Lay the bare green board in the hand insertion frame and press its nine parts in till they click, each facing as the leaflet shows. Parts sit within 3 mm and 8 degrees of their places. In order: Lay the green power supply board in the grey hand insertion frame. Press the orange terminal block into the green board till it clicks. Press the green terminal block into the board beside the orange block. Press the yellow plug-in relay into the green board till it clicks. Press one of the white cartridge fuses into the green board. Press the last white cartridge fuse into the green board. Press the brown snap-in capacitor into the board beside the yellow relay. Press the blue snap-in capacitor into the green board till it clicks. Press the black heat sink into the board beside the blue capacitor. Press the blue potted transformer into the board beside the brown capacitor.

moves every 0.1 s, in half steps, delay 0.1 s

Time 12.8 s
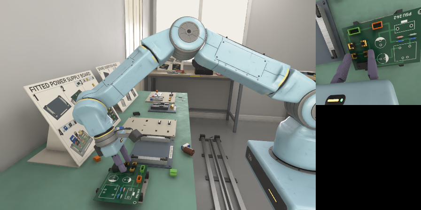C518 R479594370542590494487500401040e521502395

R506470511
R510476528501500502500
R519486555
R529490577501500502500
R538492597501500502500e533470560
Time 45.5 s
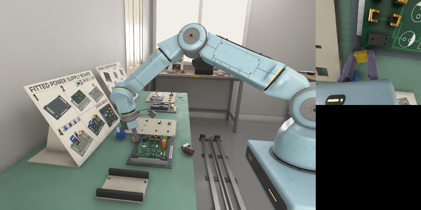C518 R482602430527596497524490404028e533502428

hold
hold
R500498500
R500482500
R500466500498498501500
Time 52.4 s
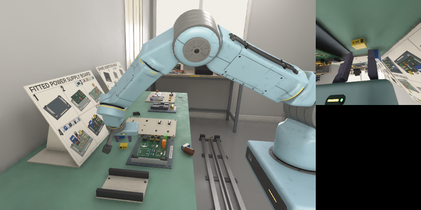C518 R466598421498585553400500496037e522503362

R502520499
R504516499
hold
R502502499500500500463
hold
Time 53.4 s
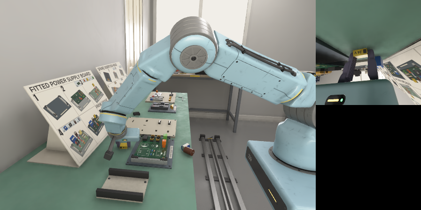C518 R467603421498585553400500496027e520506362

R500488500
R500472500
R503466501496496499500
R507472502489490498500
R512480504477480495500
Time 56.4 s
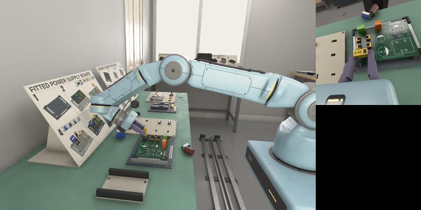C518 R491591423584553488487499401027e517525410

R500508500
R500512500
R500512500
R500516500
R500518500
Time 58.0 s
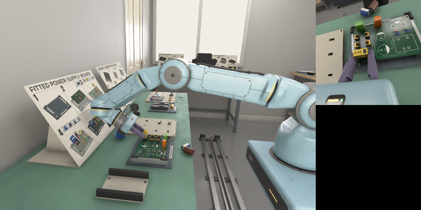C518 R491593423584552488486500401027e517528410

R500498500500500500505
hold
hold
hold
R500498500
R500494500
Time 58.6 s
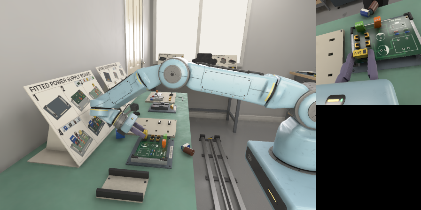C518 R491593423585552488486500401033e517527410

R500472500
R500450500501502502500
R504450507502506506500
R510466516503514508500
R515482533503526516500
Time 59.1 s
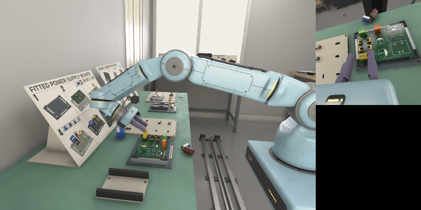C518 R491585423583554487484500401033e519520410

R520492546506536523481
R526500557510546528500
R528506564515556533500e566432575
R532510569520560533500
R534512573524560532500
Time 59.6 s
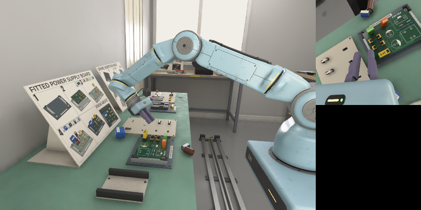C518 R497583436561572465450501413013e531505426

R531516572529560528500
R532516574532562525500
R532516574535560522500
R532514574536560519500
R534514573539560514500
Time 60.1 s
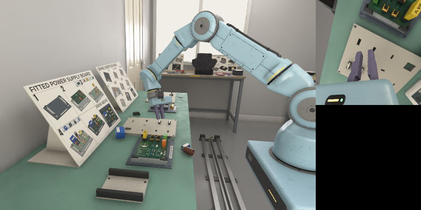C518 R506587456519592465411501455014e547489435

R533514571539558510500
R528514564535552505500
R523512554528542503500
R516510539521530499500
R511508526515520499500
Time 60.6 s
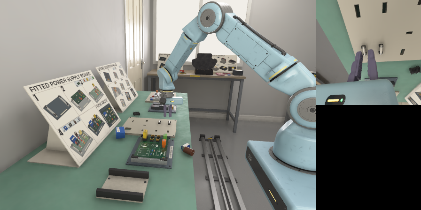C518 R514591473500600493400500504014e551482432

R504506511508510499500
R503504503
hold
hold
R504518499
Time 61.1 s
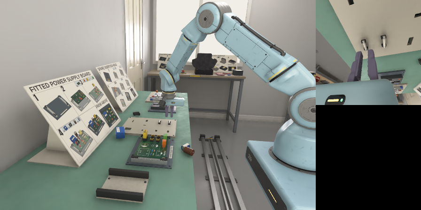C518 R516592477500600500401500514014e550483430

R508534499
R506532500
R502520499
R504514499
R504512501
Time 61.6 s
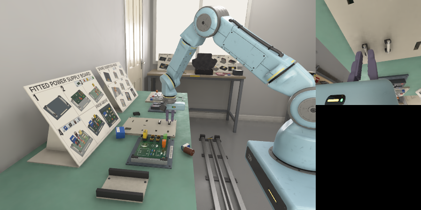C518 R517598476500600500401500514014e548485432

hold
R500502500500500500486
hold
hold
hold
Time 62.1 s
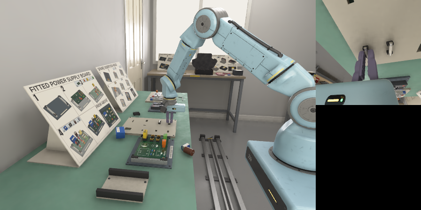C518 R517600476500600500401500514006e548486433

hold
hold
R500498500
R500484500
R499470496
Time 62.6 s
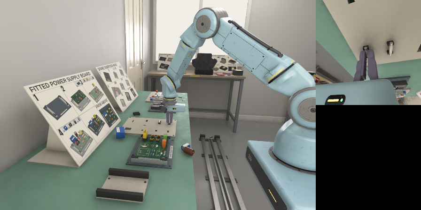C518 R518599476500600500401500514004e548486433

R495466487
R492472471
R486478446
R477478421
R472480400
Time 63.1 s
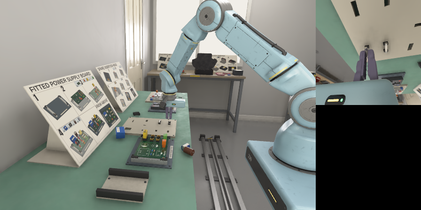C518 R516592470500600500401500514004e549480426

R468482388
R467486380
R469490384
R471498396498498501500
R474508412
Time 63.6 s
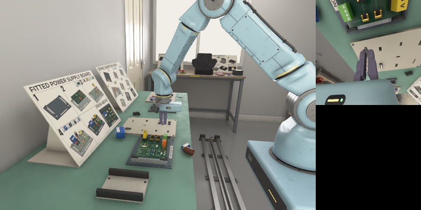C518 R508588440500600500401500514004e546472406

R482516436
R491520461
R496514482
R498506494
hold
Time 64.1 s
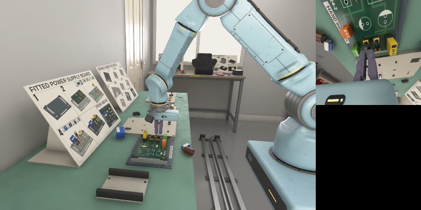C518 R503591425500600500401500513004e542473398

hold
R500510500499500498500
R500520500
R498518501
R500512500
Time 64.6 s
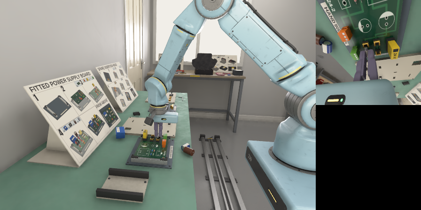C518 R503594425501600499401501513004e541475398

R500510500
R500510500
R500512500
R500514500
R500516500
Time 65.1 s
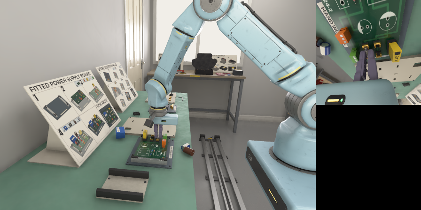C518 R503595425501600499401501513004e540476399

R500516500
R500516500
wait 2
R500508500
R500500500500500500510
R500500500500500500506
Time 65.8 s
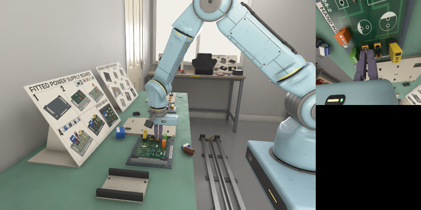C518 R503596425501600500401501513004e540476399

hold
hold
hold
hold
R500498500
R498498501
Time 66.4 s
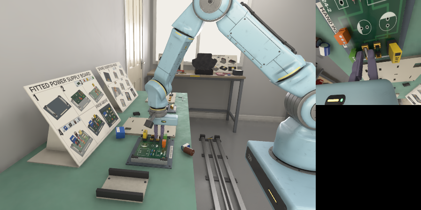C518 R503596425501600500401501513012e540476399

R498496501
R498480501e513486502
R501460502
R501464515
R500476530
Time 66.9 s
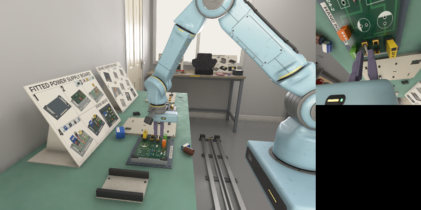C518 R503591425501600500401501513012e542473399

R499490558
R501496582
R502504603
R500508618
R501510625
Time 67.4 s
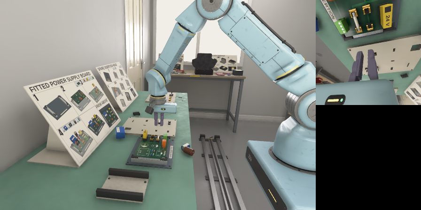C518 R503588442501600500401501513012e544475408

R502512622
R501512608
R500510593
R499510566
R501508540
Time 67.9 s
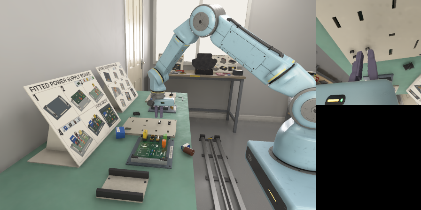C518 R503591473501600499401501513012e543486427

R500504519
hold
hold
hold
R504518499
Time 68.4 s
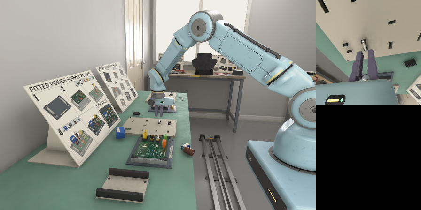C518 R503592478501600499401501513012e543489430

R508534499
R508532499
R504520499
R504516499
R504512499500502500500
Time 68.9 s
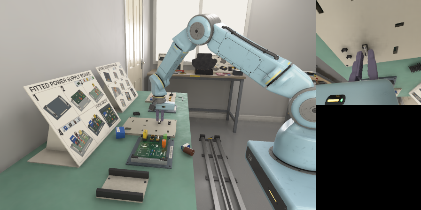C518 R505598478500600500401500513012e543492431

R502506499
R500502500500500500488
hold
hold
hold
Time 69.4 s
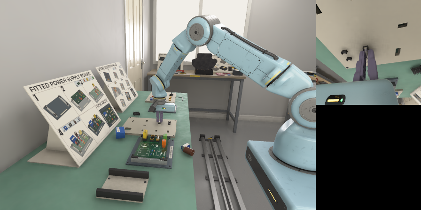C518 R505600478500600499401501514005e542493432

hold
hold
R500496500
R498482501
R499468498
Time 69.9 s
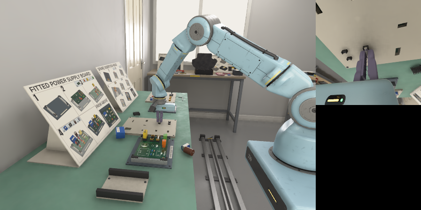C518 R505599478501600499401501513004e542492432

R497464486
R496466470
R491468444
R489470419
R485472400
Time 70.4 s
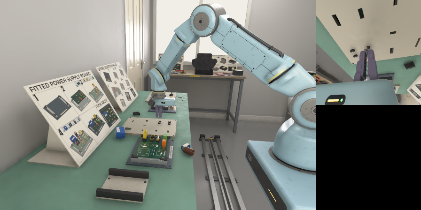C518 R504590469500600500401500513004e544485425

R482474386
R482478379
R484486379
R484502393
R485518408500498500500
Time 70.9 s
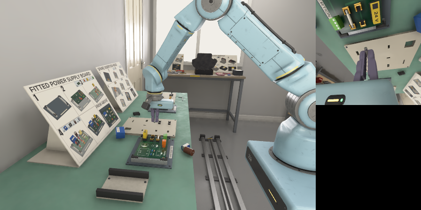C518 R499585438501600500401501513004e543474405

R491532436
R495538460
R499526484
R499510496
hold
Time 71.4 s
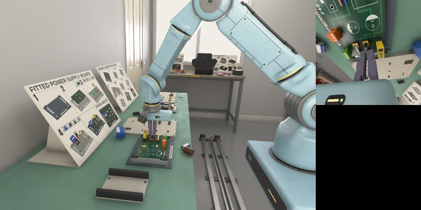C518 R497592425501600500401501513004e539476397

hold
R500508500
R500514500
R498516501
R498510501
R500510500
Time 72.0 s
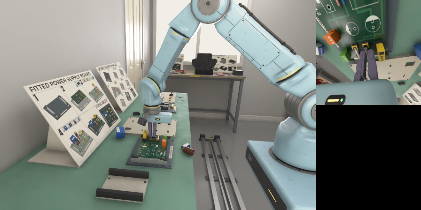C518 R497594426501600500401501513004e538478398

R500510500
R500510500
R500514500
R500518500
R500516500
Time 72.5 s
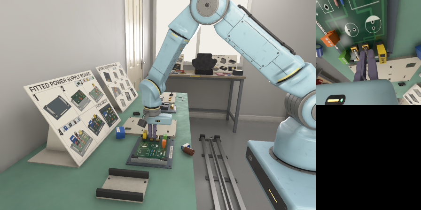C518 R497596425501600500401501513004e537479398

hold
R500514500499500498500
hold
hold
R500506500
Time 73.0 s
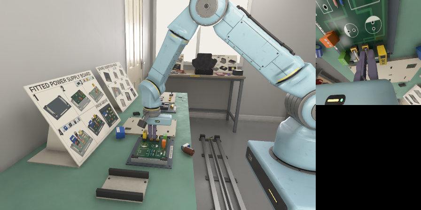C518 R497596425501600500401501513004e537479398

R500500500500500500510
R500500500500500500506
hold
hold
hold
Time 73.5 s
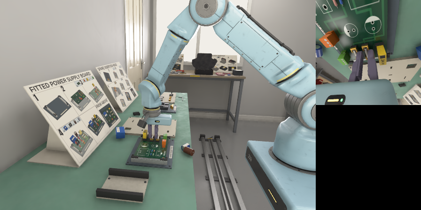C518 R497596426501600500401501513012e537479398

R500498500
R498494501
R498472501
R501452497e525470493
R512456492502492499500
R525470485504480499500
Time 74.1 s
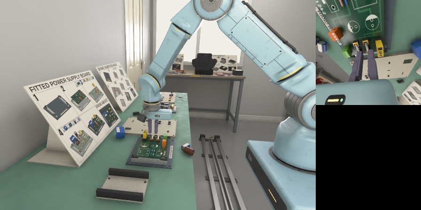C518 R498589425501600500401501512012e540476397

R547484469508462499500
R570492457511446501520
R589500444511432502500
R596506440514426504500
R591516444512430504500
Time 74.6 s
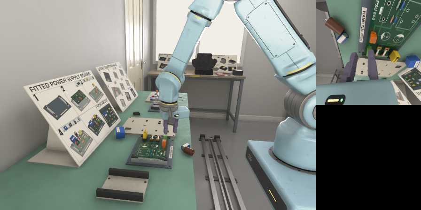C518 R515586415498600509406501466031e550465392

R578526450510440505500
R556528466506458504500
R535524478503474503500
R518516490
R505506496500496500500
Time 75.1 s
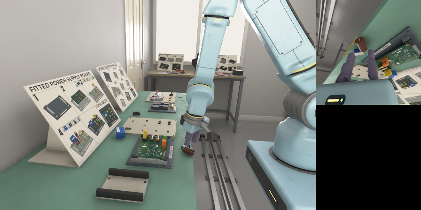C518 R531592404489599512429501430032e553462386

hold
hold
hold
R501514504
R504530505
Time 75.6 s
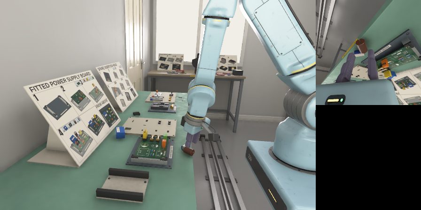C518 R531593404489599512429501429032e552463387

R504536505502500499500
R503532503
R503524501
R501516502
R503508501
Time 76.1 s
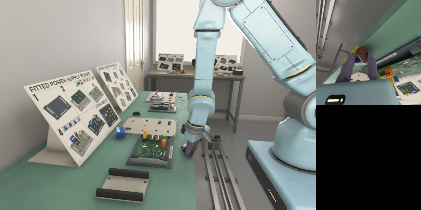C518 R532601405489599513429501429032e545469388

R501502502500500500468
hold
hold
hold
hold
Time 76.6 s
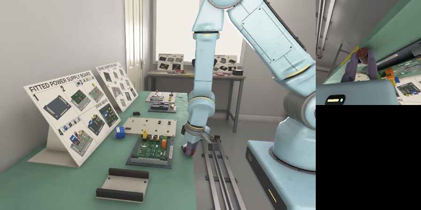C518 R532601406489599513429501429023e544470388

hold
R500494500
R500472500
R500450500500498500500
R501454497500492500500
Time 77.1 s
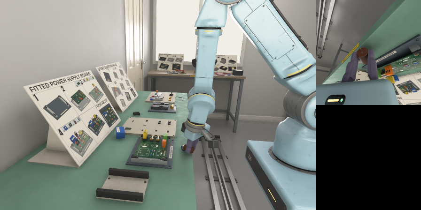C518 R532597406489599513429501429023e546468388

R499470496500482500500
R498486494498464501500
R500492494498448501500
R500496494500436500500
R499500490500428500500
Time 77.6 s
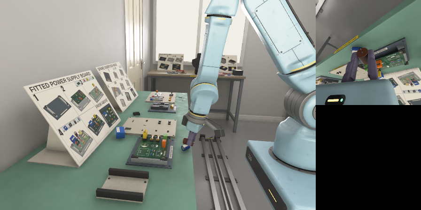C518 R532591404485599508455500411023e555461391

R499502490498422501500
R499502490498422501500
R497504491500424500500
R499508490500424500500
R499510490498424501500
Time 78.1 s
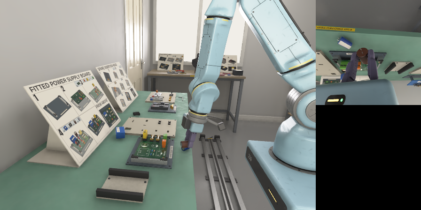C518 R531592401484599496526500403023e558461402

R499512492498424501500
R499514490500422500500
R499518490499424498500
R497520492499432498500
R499518496498444501500e500538568
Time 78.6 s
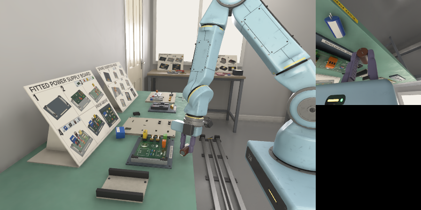C518 R531596399491598485583499444023e559468420

R500516494498458501500e496530544
R499516496500474500500e489520518
R499514496500488500500
R500512500
R503508501
